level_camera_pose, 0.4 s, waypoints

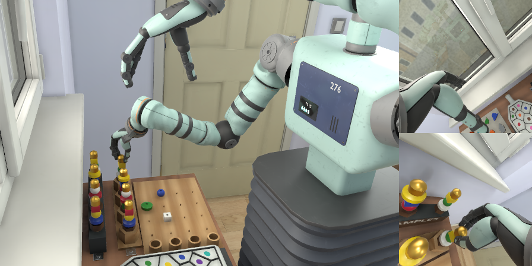R -192 580 955, 0 100 0, -78 0 62, 18, tips 12 24 104, 20 55 105, 6 55 105. L -45 175 528, 0 100 0, 93 0 37, 81, tips 13 10 103, 18 -89 104, 3 -90 105. Base. Camera 705, 3 45 89, 100 -8 0
R452645489500600500422500562018t500500500i500500500m500500500 L489544382500600500593500537081t500500500i500500500m500500500 B500500500

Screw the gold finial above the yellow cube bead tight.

R452645489500600500405500530027t500495500i500504500m500505500
